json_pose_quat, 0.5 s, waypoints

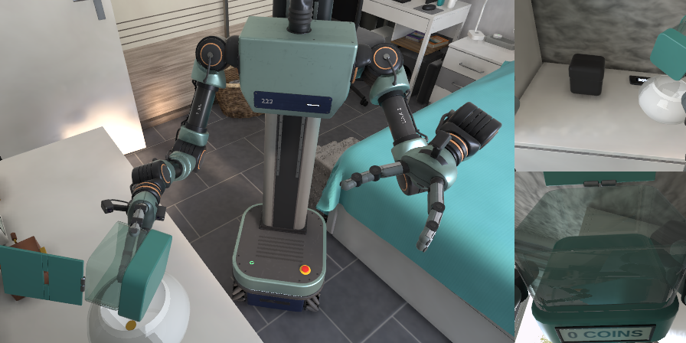R 718 -249 282, 97 22 12, 18 -25 -95, 104, tips 0 -59 146, 12 63 147, -12 62 147. L 657 179 404, 71 -66 -26, -67 -74 3, 126, tips 0 75 146, 12 -74 147, -12 -74 147. Camera 1080 29 836, -74 -10 -66, -14 99 1
{"right": {"position": [0.718, -0.249, 0.282], "rotation": [0.513, -0.572, 0.335, -0.545], "gripper": 0.104, "thumb": [0.000, -0.059, 0.146], "index": [0.012, 0.063, 0.147], "middle": [-0.012, 0.062, 0.147]}, "left": {"position": [0.657, 0.179, 0.404], "rotation": [0.231, 0.743, -0.277, 0.564], "gripper": 0.126, "thumb": [0.000, 0.075, 0.146], "index": [0.012, -0.074, 0.147], "middle": [-0.012, -0.074, 0.147]}}

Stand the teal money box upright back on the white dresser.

{"right": {"position": [0.713, -0.250, 0.286], "rotation": [0.362, -0.617, 0.280, -0.640], "gripper": 0.089, "thumb": [0.000, -0.032, 0.146], "index": [0.012, 0.041, 0.150], "middle": [-0.012, 0.030, 0.148]}, "left": {"position": [0.657, 0.178, 0.404]}}
